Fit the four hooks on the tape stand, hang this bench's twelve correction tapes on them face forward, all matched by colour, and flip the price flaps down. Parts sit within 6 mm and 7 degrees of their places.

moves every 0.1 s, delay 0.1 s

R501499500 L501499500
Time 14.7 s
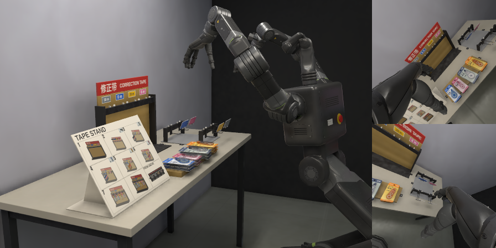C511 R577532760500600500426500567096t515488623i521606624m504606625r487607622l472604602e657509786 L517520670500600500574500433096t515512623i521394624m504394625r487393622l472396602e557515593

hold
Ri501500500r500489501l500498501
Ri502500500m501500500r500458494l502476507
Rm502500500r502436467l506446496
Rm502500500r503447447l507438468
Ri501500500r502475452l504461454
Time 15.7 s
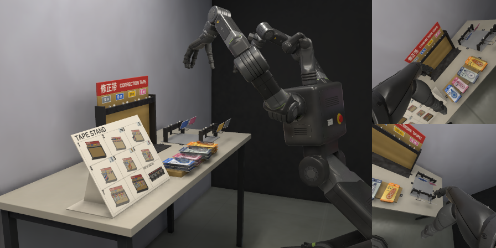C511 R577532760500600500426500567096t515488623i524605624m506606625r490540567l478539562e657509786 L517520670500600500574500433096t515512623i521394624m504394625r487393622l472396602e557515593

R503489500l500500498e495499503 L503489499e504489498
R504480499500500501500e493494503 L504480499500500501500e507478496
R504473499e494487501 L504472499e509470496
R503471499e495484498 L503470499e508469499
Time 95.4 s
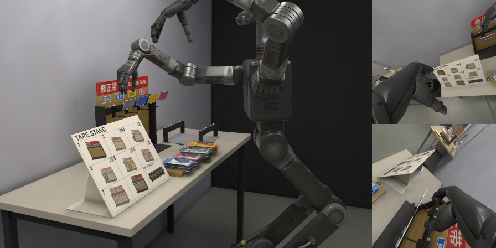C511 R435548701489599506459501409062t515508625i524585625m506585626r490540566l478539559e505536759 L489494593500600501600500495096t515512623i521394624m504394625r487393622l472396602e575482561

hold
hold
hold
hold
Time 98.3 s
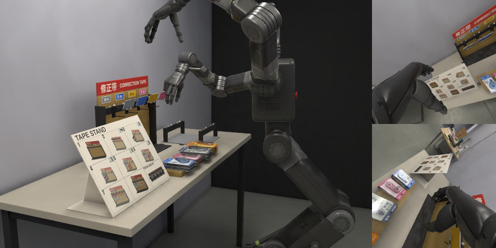C511 R489568719480597509459500409066t515506625i524587625m506587626r490540566l478539559e551557790 L482494613500600501596500474096t515512623i521394624m504394625r487393622l472396602e559483563

R537545496498500496500
R538545496498500496500
R537544496499500497500
R537545495499499496500
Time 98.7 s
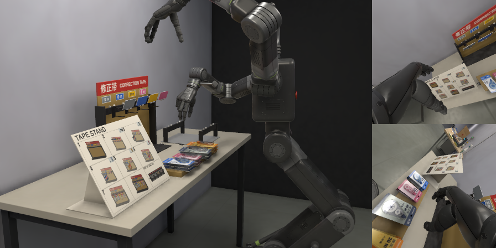C511 R505587717484598507459500409066t515506625i524587625m506587626r490540566l478539559e563567794 L482494613500600501596500474096t515512623i521394624m504394625r487393622l472396602e559483563

R536544494497497494500
R533541494496495491500
R525530495496494490500
R515519496497494492500
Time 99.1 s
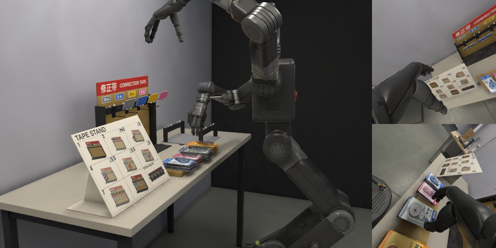C511 R518603714494600502464500407066t515506625i524587625m506587626r490540566l478539559e572574796 L482493613500600501596500474096t515512623i521394624m504394625r487393622l472396602e559483563

R508509497498496495500
R504505498499497497500
hold
hold
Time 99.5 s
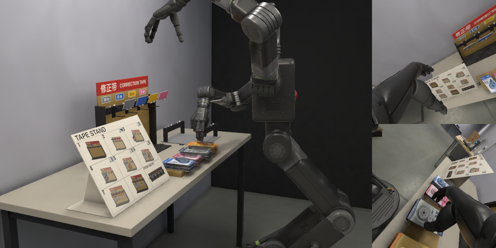C511 R521606713499600500469500405066t515506625i524587625m506587626r490540566l478539559e573575795 L482494613500600501596500474096t515512623i521394624m504394625r487393622l472396602e559483563

hold
R500499501
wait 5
R499500501
hold
hold
hold
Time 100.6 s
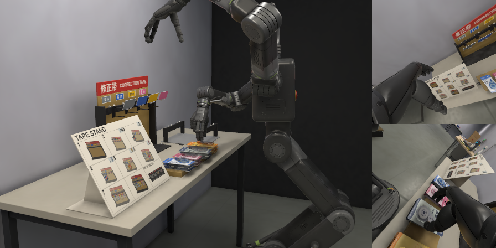C511 R520606713499600500469500405066t515506625i524587625m506587626r490540566l478539559e573575795 L482494613500600500596500474096t515512623i521394624m504394625r487393622l472396602e559483563

R499507500499500499500
R499516500
R499524501
R499527501
R500525501500501500500
